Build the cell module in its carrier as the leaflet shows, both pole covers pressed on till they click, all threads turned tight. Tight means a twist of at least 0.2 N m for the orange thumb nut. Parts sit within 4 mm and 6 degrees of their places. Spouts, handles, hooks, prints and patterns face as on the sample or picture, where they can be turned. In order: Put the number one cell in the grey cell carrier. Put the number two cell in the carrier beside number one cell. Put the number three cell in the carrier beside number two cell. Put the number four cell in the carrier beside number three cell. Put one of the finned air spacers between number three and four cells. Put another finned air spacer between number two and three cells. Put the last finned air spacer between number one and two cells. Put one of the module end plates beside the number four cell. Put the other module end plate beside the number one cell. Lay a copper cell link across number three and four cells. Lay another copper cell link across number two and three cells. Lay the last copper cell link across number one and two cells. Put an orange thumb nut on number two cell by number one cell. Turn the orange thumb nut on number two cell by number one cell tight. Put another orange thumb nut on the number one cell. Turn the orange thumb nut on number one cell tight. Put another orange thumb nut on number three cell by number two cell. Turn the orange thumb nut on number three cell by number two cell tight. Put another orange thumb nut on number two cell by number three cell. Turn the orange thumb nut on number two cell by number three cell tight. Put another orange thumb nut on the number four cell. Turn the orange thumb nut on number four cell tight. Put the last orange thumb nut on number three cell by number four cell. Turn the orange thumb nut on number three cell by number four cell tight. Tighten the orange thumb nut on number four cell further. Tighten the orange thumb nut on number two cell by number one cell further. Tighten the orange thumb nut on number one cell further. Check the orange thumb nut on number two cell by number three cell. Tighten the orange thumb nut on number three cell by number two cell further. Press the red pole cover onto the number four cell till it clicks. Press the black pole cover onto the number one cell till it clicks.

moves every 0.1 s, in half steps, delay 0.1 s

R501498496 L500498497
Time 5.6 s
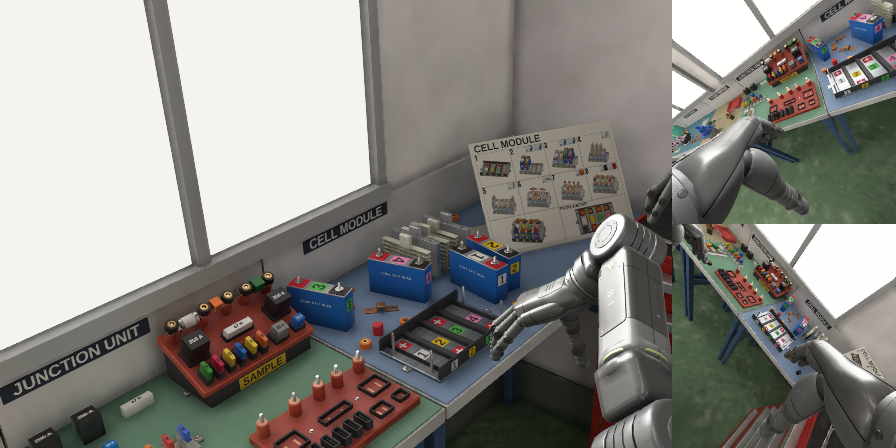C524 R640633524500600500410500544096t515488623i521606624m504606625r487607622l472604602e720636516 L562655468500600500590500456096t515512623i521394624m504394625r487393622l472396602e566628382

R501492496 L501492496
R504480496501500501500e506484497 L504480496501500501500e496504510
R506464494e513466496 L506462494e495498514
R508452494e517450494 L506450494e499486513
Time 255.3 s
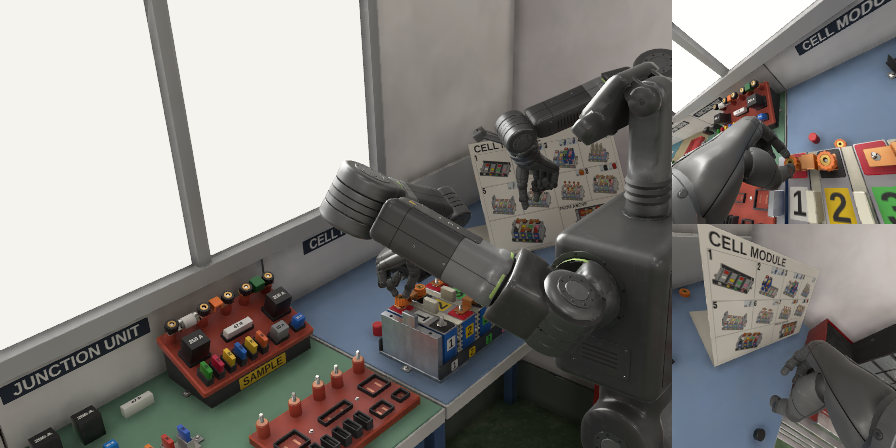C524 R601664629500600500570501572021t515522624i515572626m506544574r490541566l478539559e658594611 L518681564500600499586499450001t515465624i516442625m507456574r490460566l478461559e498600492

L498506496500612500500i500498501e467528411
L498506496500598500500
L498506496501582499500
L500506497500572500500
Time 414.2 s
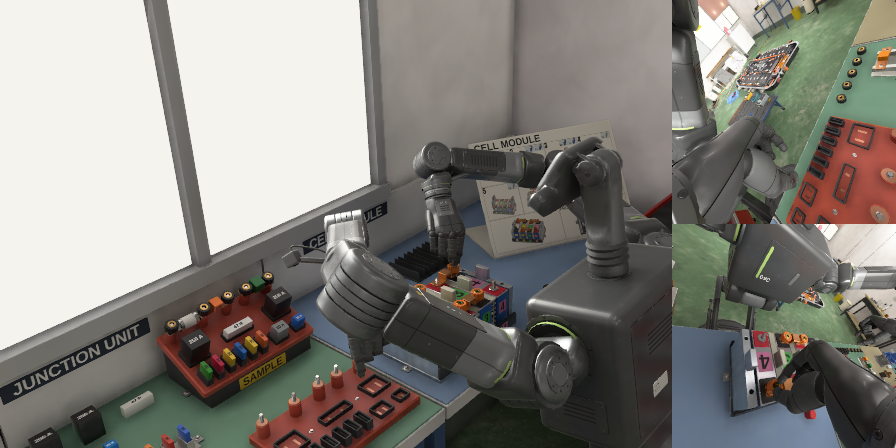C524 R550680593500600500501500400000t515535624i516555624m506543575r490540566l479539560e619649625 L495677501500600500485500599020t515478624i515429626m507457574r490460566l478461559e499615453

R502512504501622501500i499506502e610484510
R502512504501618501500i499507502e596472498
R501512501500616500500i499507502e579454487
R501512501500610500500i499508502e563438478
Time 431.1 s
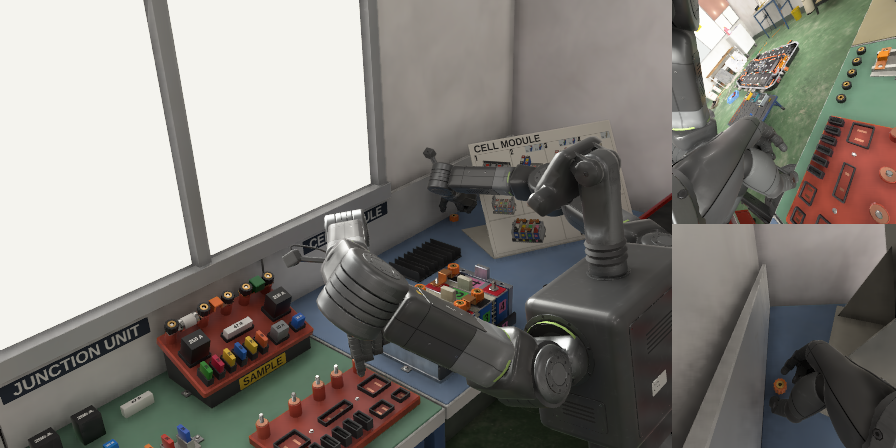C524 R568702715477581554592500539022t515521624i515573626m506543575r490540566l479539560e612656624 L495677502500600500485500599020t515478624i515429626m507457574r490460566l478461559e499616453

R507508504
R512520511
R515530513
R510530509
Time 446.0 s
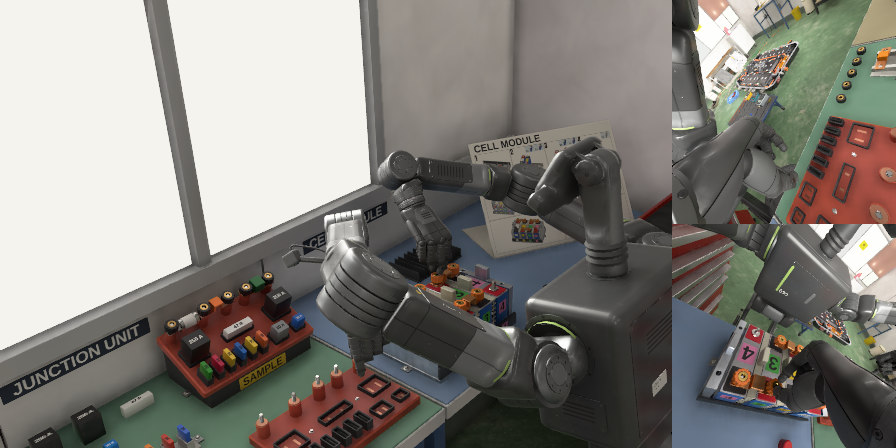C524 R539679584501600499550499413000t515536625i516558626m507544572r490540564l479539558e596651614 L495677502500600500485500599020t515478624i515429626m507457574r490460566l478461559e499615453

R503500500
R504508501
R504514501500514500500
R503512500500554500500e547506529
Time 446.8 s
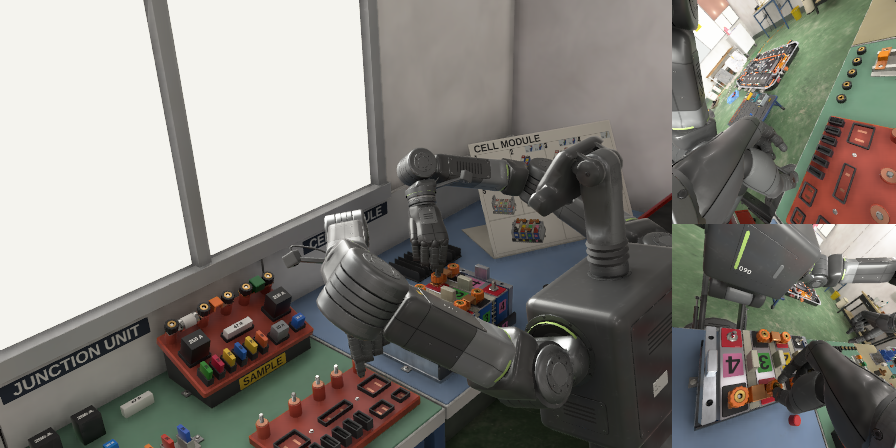C524 R540679583500600500499500400001t515534624i516556625m507544574r490540566l478539560e609651621 L495677502500600500485500599020t515478624i515429626m507457574r490460566l478461559e499615453

R502508504500620500500e597470520
R503508503500614500500i499503500e583456507
R501508501500608500500e569434492
R503508500500602500500e550424480
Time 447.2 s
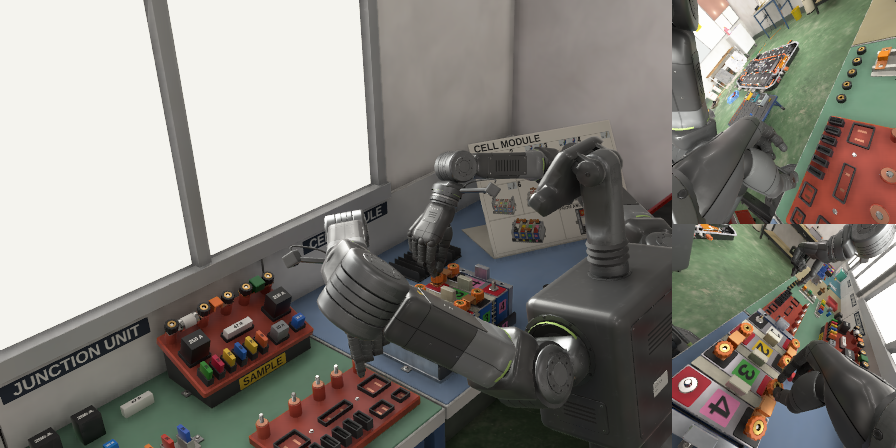C524 R539680584501600500427501432001t515535624i516558625m507544574r490540566l478539560e627645626 L495677501500600500485500599020t515478624i515429626m507457574r490460566l478461559e499616453

R503508500501600501500i499503501e531420471
R503508500500598500500e508424464
R503508500500596500500t501500500e491422457
R503508500500598500500
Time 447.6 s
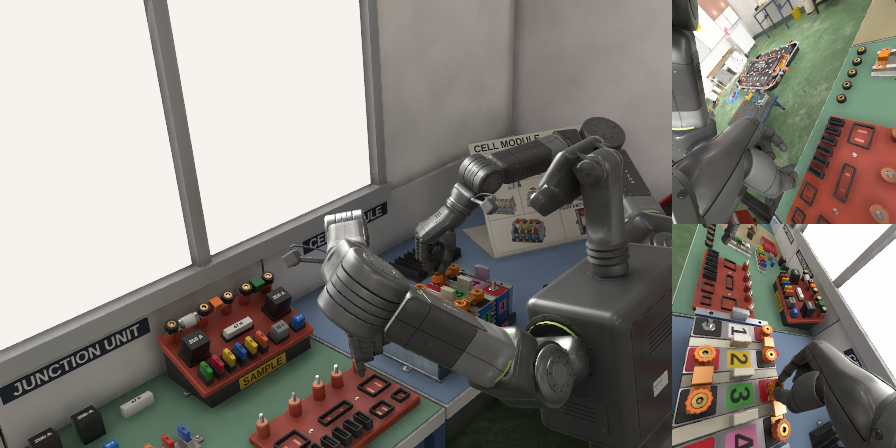C524 R539680584500600500400500494001t514535624i516558625m507544574r490540566l478539560e634629621 L495677502500600500485500599020t515478624i515429626m507457574r490460566l478461559e499615453

R503508500501606499500t502500500i499503501
R503508500501614499500e428426427
R501508499501620499500e414432417
R503508500500622500500t502500500
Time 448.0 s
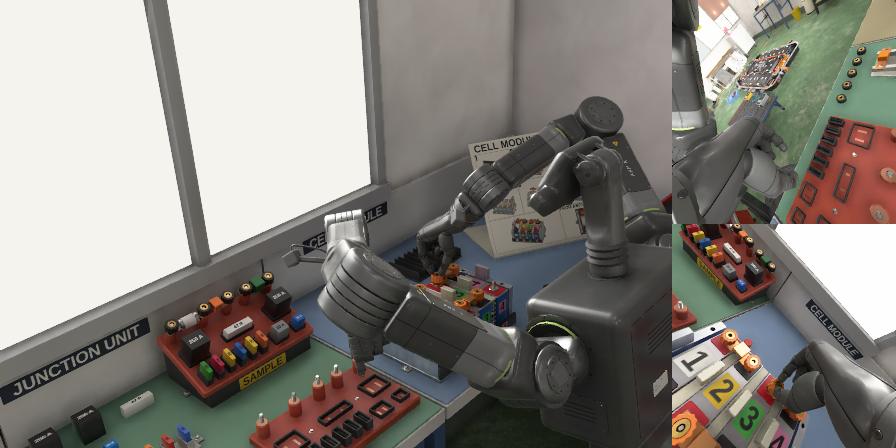C524 R539680584500600500420500561001t514535624i516558625m507544574r490540566l478539560e626615609 L495676502500600500485500599020t515478624i515429626m507457574r490460566l478461559e499615453

R503508500499622499500
R503508500500620497500
R503508500500620497500
R504508498500622497500i499502501
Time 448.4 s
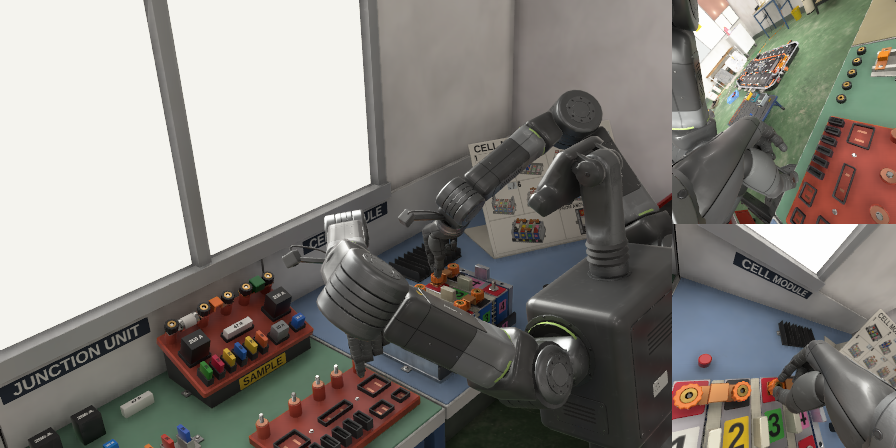C524 R539680584499600499491501600001t516536624i516559625m507544574r490540566l478539560e609607594 L495677501500600500485500599020t515478624i515429626m507457574r490460566l478461559e499615453

R504508498499622499500e422538476
R504506498499616499500e432560506
R504500498499580499500t499500500
R504494498499532499500
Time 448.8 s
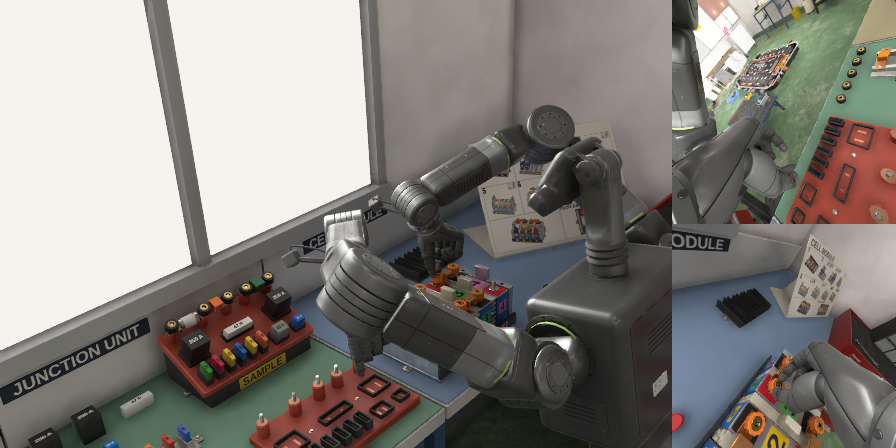C524 R539680584500600500566500575001t516536624i515560626m507544574r490540566l478539560e594613589 L494677501500600500485500599020t515478624i515429626m507457574r490460566l478461559e499615453

R503492497500466500500i500501500e515478489
R506492497500416500500i500499500e542456489
R504494498500388500500i500498499
R504498501499384501500
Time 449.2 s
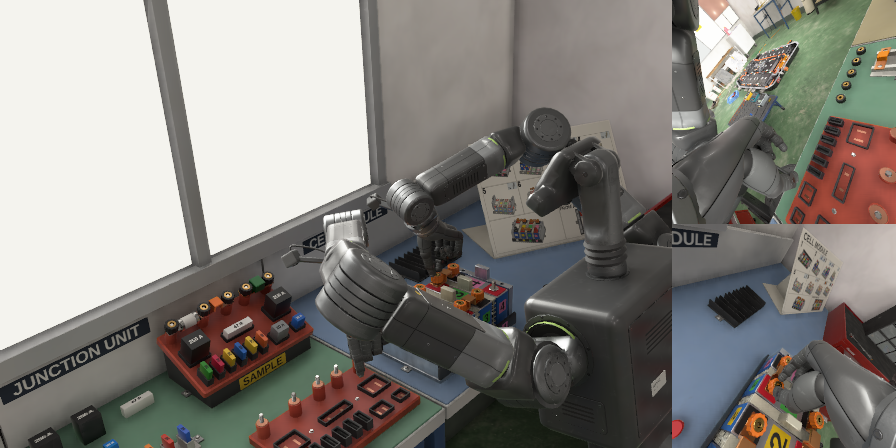C524 R539679584500600500557500582001t515536624i515560626m507544574r490540566l478539560e596611588 L494677502500600500485500599020t515478624i515429626m507457574r490460566l478461559e499615453

R503500503499382501500
R503500503499382501500
R503498500500382500500
R503496497500382500500e586540578
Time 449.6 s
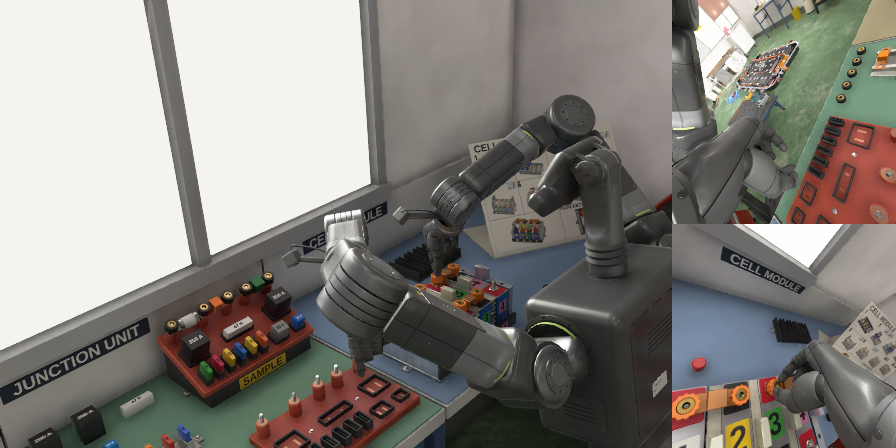C524 R539679584501600499480501598001t515536624i516558625m507544574r490540566l478539560e610611599 L495677502500600500485500599020t515478624i515429626m507457574r490460566l478461559e499615453

R503498497499382501500
R503498500499382501500e582566574
R503500503499388501500
R503498503499394501500
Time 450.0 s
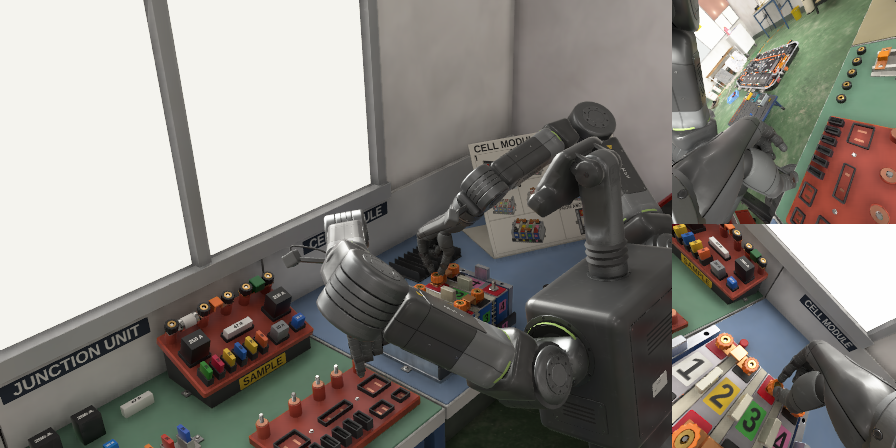C524 R540679583501600500414501551001t515536624i516558625m507544574r490540566l478539560e627621615 L495677502500600500485500599020t515478624i515429626m507457574r490460566l478461559e499616453

R501500501499398501500
R501498501499400501500
R501498501500398500500
R503498500500396500500
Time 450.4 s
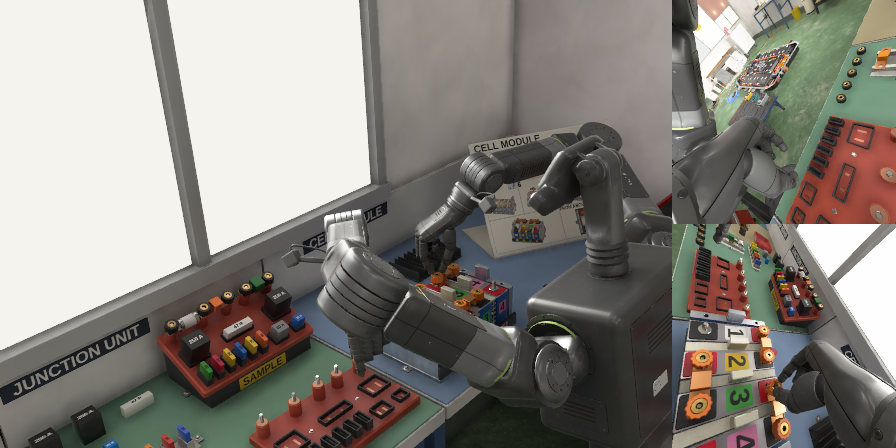C524 R540679584501600500402500483001t515536624i516558625m507544574r490540566l478539560e633636624 L495677502500600500485500599020t515478624i515429626m507457574r490460566l478461559e499615453

R501500499500392500500
R501500499499386501500
R501500499499382501500e410538486
R501498499499380501500
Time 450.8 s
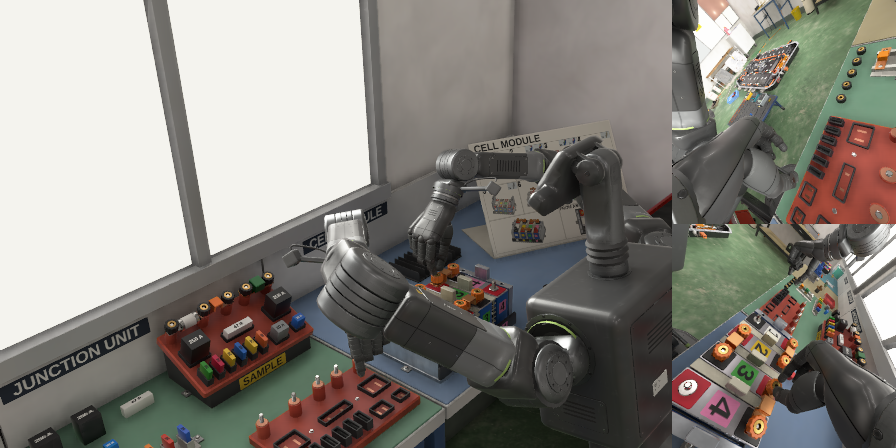C524 R540679584501600500439500421001t515536624i516558625m507544574r490540566l478539560e623649626 L495677502500600500485500599020t515478624i515429626m507457574r490460566l478461559e499615453

R501498499501380501500
R501500499501380501500e393504452
R501500499501388501500e409488448
R503496500503426500500
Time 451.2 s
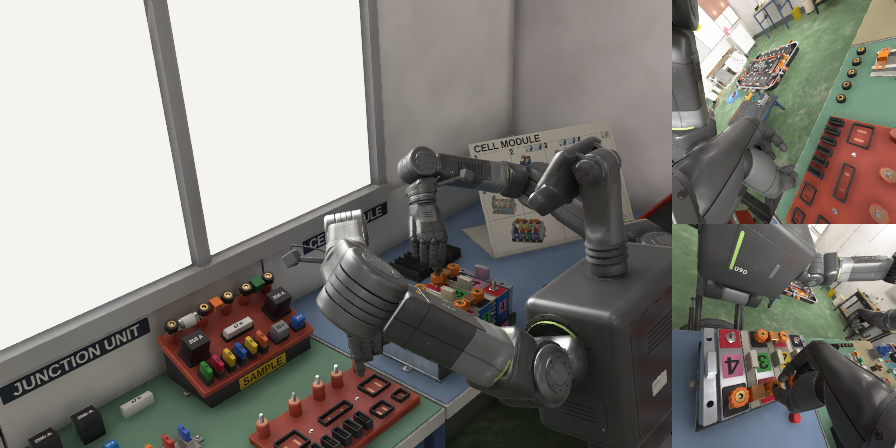C524 R539679584500600499516499401001t515536624i516558625m507544574r490540566l478539560e604653620 L494677502500600500485500599020t515478624i515429626m507457574r490460566l478461559e499615453

R504496501503470500500
hold
hold
hold
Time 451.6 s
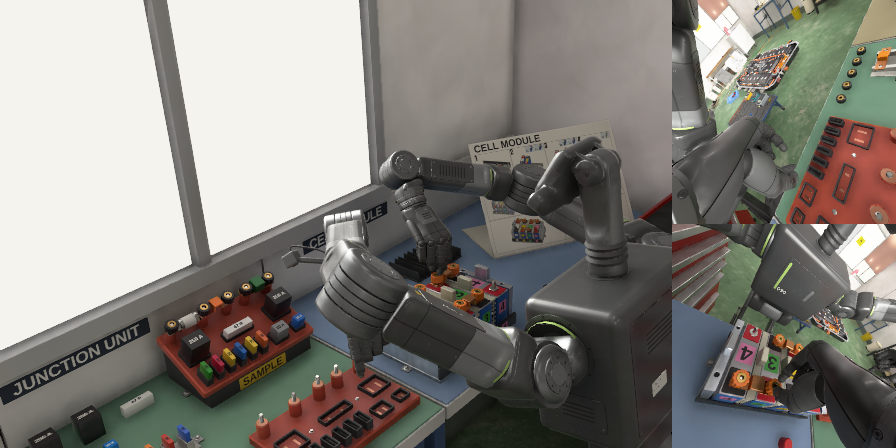C524 R540679584500600499547499412001t515536624i516558625m507544574r490540566l478539560e597652615 L495677501500600500485500599020t515478624i515429626m507457574r490460566l478461559e499615453

hold
R501508499
R501516499500508500500
R503514500500546500500e535504524
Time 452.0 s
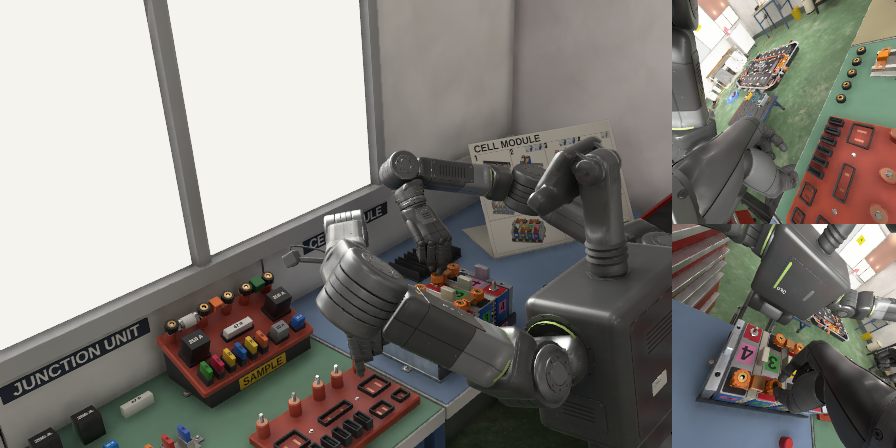C524 R539679584500600500547500412001t515536624i516558625m507544574r490540566l478539560e596652615 L494677502500600500485500599020t515478624i515429626m507457574r490460566l478461559e499615453

R501512501501588499500e573500542
R502510504501616499500e597500550
R502510504500620500500i499504501e606494544
R503510503501622501500i499504502e607482534
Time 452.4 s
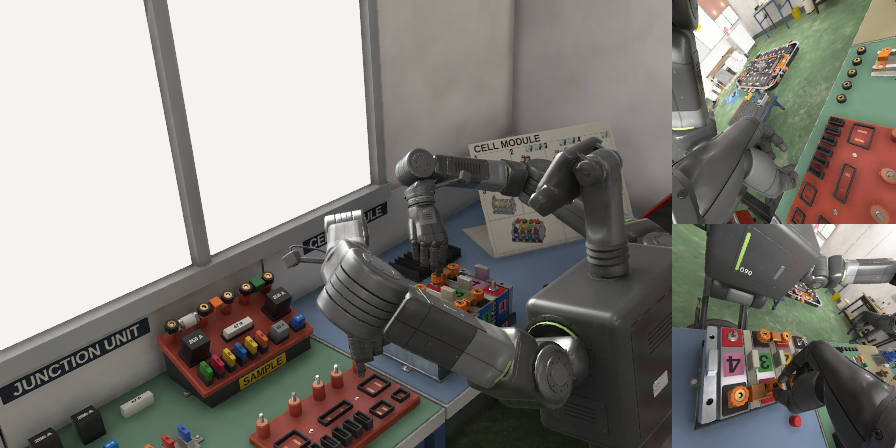C524 R539680583501600500500500400000t515535624i516556624m507544574r490540566l478539560e608651621 L495677501500600500485500599020t515478624i515429626m507457574r490460566l478461559e499615453

R503510503501620501500i499504502e602468522
R501510501500616500500i499505502e588458510
R501510501500610500500e569434492
R501512501500604500500i499507502e551426482
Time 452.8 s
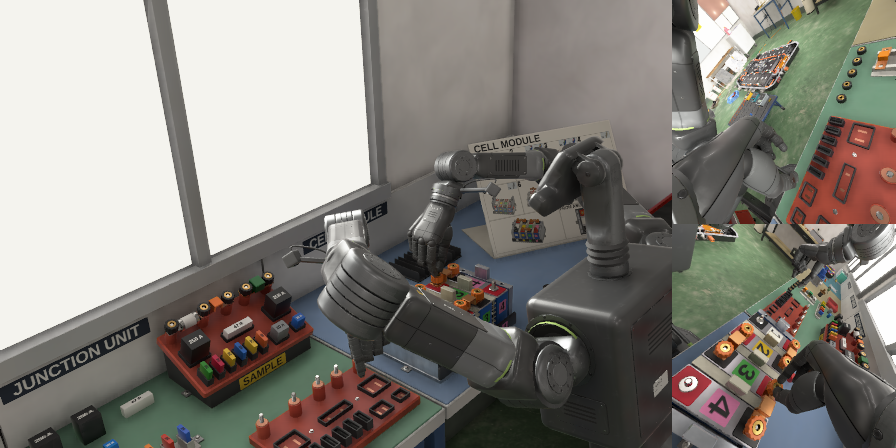C524 R539680583500600500427500431000t515535624i516555625m507544574r490540566l478539560e627645626 L495677501500600500485500599020t515478624i515429626m507457574r490460566l478461559e499615453

R503510500500600500500e533422473
R503510500500598500500i499508502e510424466
R503510500501598499500i499509502e489422458
R503510500501600499500i498509502e469424451
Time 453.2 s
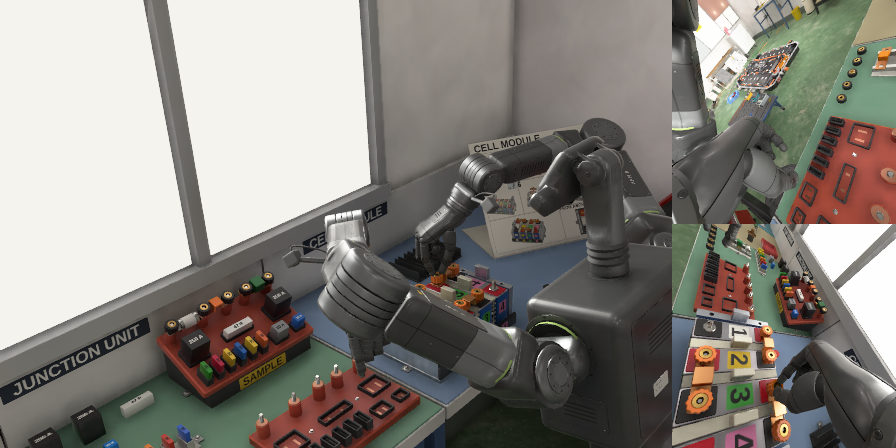C524 R539680583500600499400500494000t515535624i516555625m507544574r490540566l478539560e634630621 L495677502500600500485500599020t515478624i515429626m507457574r490460566l478461559e499615453

R501512501500608497500i498510502e446426441
R501512501500614497500e427428429
R503510503501620499500i498510502e414436420
R503510503501620499500i498510502e405452417
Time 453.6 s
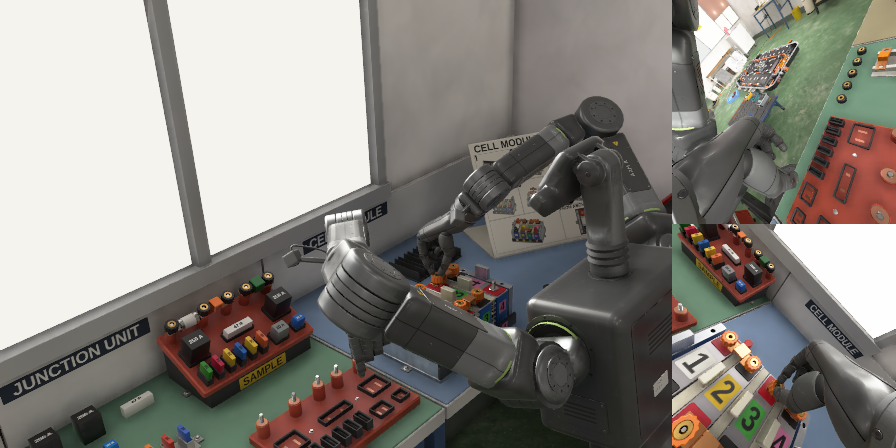C524 R539680583499600499421500562000t515535624i516556625m507544574r490540566l478539560e626615609 L495676501500600500485500599020t515478624i515429626m507457574r490460566l478461559e499615453

R503510503500622497500i498510502e401476427
R503510503500622497500i498510502e403492431
R504512504500622497500e410504438
R506512503500622497500e418512445
